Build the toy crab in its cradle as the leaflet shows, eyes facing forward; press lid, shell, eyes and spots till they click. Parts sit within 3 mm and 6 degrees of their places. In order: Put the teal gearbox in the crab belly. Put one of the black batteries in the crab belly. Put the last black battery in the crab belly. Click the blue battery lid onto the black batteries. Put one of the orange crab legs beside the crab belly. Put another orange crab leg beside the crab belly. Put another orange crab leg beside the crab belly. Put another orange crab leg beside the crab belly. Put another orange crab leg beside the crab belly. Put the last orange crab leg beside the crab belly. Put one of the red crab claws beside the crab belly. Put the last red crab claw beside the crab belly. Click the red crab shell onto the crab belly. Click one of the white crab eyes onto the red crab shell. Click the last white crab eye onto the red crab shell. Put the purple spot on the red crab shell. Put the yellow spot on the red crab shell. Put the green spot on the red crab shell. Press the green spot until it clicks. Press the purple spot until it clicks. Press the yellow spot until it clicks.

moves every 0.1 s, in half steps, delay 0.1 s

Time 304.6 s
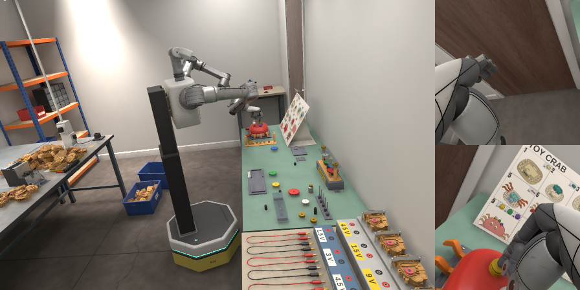C523 R560676771525597504597476490000t523548587i519550633m506547580r489543571e539600691 L525658835500600500410500457104t506538615i525358612m507357613r489357609e436555846

Ri499507503
R498522498i499505502
R500510498i499505501
R502484498i499504501e502482502
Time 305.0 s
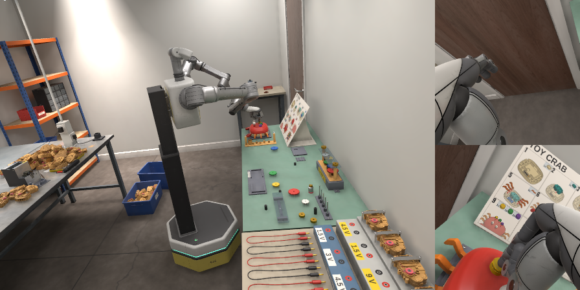C523 R559676771524597504597477490000t523548587i519551634m506547580r489543571e539600691 L525658835500600500410500457104t506538615i525358612m507357613r489357609e436555846

R499450494i499503501e509460494
R487416484e516444485
R471400468i500498499e520440475
R449408443e523446464
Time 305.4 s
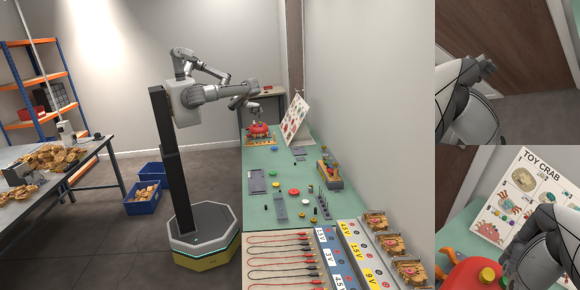C523 R557663769523597504597477491000t523548587i518554635m506547580r489543571e543590688 L525658836500600500410500457104t506538615i525358612m507357613r489357609e435555846

R434428425i500498499e522460460
R431458420e519470467
R438480429e509458480
R455494448e503464493
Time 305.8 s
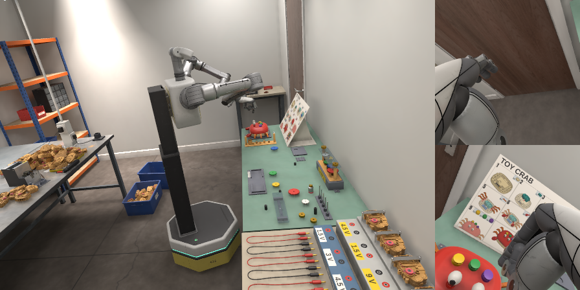C523 R544653754523597504597477491000t523548587i519552634m506547580r489543571e546581680 L525658835500600500410500457104t506538615i525358612m507357613r489357609e436555846

R473498472
R490500485
R497500492
hold
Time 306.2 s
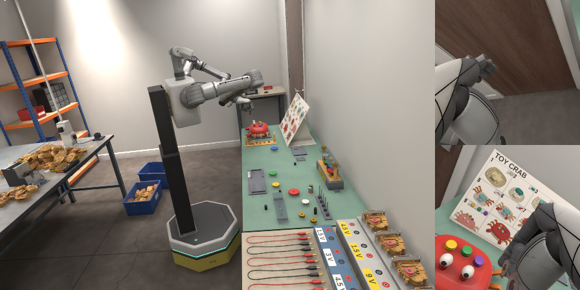C523 R541652751523597503597477491000t523548587i519552634m506547580r489543571e547579680 L525658835500600500410500457104t506538615i525358612m507357613r489357609e436555846

hold
R498498498
hold
R498498498
R496500501
hold
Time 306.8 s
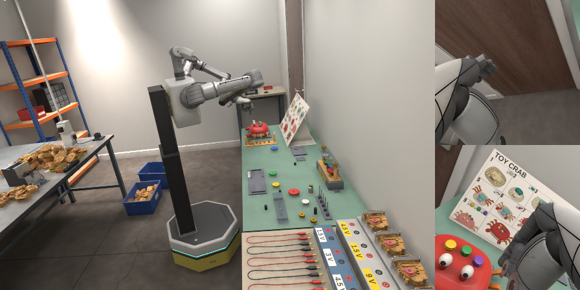C523 R541652751523597503597477491000t523548587i519552634m506547580r489543571e546579680 L525658835500600500410500457104t506538615i525358612m507357613r489357609e436555846

hold
R499498496
hold
Rt500500502i500503501m500500501
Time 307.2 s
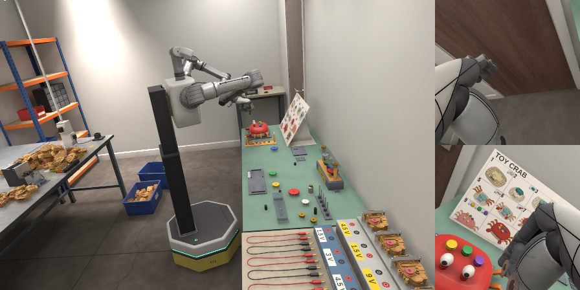C523 R541653751523597503597477490000t523548587i519552634m506547580r489543571e546579680 L525658835500600500410500457104t506538615i525358612m507357613r489357609e436555846

Rt498498519i499518505m500501513r500499505
Rt493481541i500540505m499510534r499501526
Rt489457543i503545501m499540549r498529554
Rt489447526i506537498m500556540r498559553
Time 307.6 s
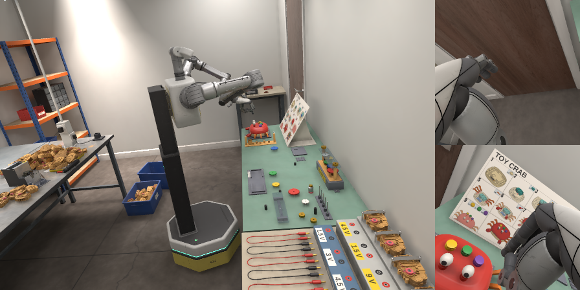C523 R541653751523597503597477491026t516530627i519587639m505559617r488545602e546579680 L525658835500600500410500457104t506538615i525358612m507357613r489357609e436555846

Ri506526496m501547519r500559531
Rt497482498m501526502r501537506
Rt499493498m501514499r501520498
hold
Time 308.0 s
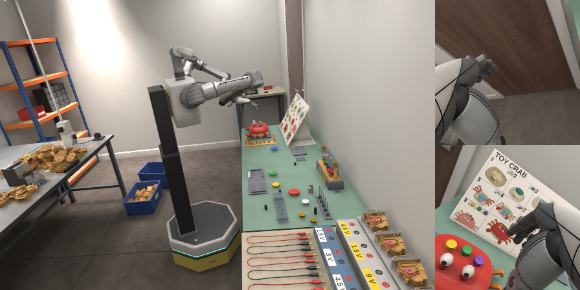C523 R541653751523597503597477491100t509492634i524611635m506606635r488604633e546579680 L525658835500600500410500457104t506538615i525358612m507357613r489357609e436555846

Rt500498500
hold
hold
hold
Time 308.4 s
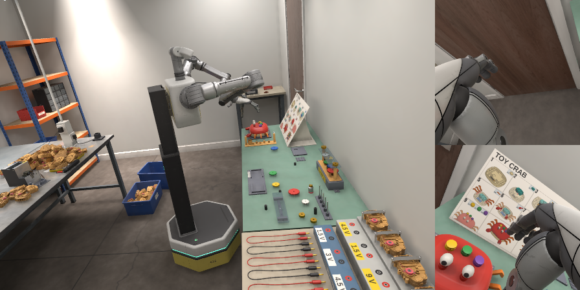C523 R541653751523597503597477491104t509490633i525612635m507613635r488613631e546579680 L525658835500600500410500457104t506538615i525358612m507357613r489357609e436555846

hold
hold
hold
hold
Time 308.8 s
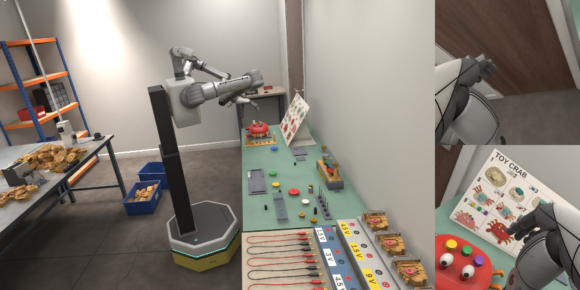C523 R541653751523597503597477491104t509490633i525612635m507613635r488613631e546579680 L525658835500600500410500457104t506538615i525358612m507357613r489357609e436555846

hold
hold
hold
hold
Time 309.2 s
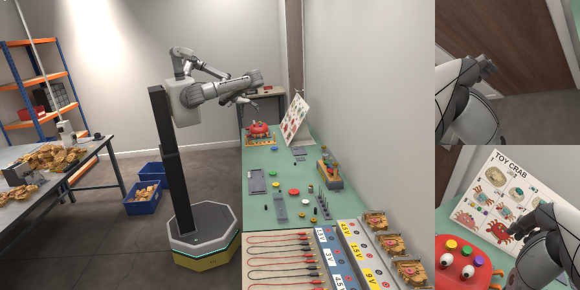C523 R541653751523597503597477491104t509490633i525612635m507613635r488613631e546579680 L525658835500600500410500457104t506538615i525358612m507357613r489357609e436555846

done
